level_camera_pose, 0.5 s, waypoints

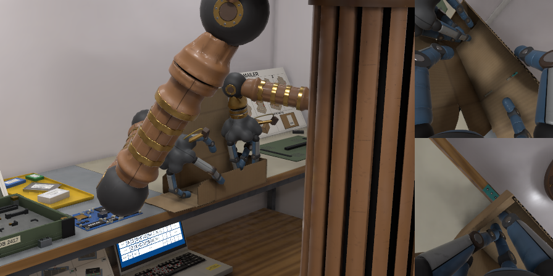R 136 561 2007, 17 97 18, -68 25 -69, 0, tips 0 28 160, 34 7 190, -1 36 190, -32 7 190. L -21 541 1852, 50 65 58, 73 4 -68, 152, tips 0 87 179, 85 0 179, 0 -84 179, -73 0 178. Base. Camera 1412, 0 23 97, 100 -1 0
R534640752517597518432525431000t500500500i500500500m500500500r500500500 L495635713550565558573504432152t500500500i500500500m500500500r500500500 B500500500

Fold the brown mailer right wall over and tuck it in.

R534642752508599508430511429000t500497502i499491500m500497500r500484499 L495639713551564557573503432137t500496500m499504500r443503486
